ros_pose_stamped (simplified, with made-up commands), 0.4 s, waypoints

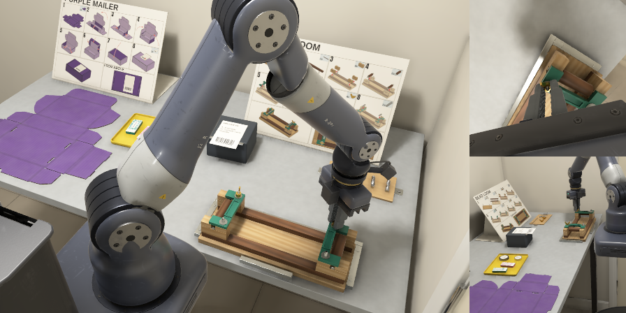R 356 -317 92, -1 0 -100, -69 -73 0, 11. Base. Camera -318 -341 789, 72 28 -64, 38 -92 2
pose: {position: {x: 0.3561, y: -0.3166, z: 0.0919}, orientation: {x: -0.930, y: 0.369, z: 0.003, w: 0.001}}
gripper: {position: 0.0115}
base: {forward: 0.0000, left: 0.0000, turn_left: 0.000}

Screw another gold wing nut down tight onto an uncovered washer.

pose: {position: {x: 0.3563, y: -0.3160, z: 0.0915}, orientation: {x: -0.925, y: 0.380, z: 0.004, w: 0.001}}
gripper: {position: 0.0305}
base: {forward: 0.0000, left: 0.0001, turn_left: 0.000}
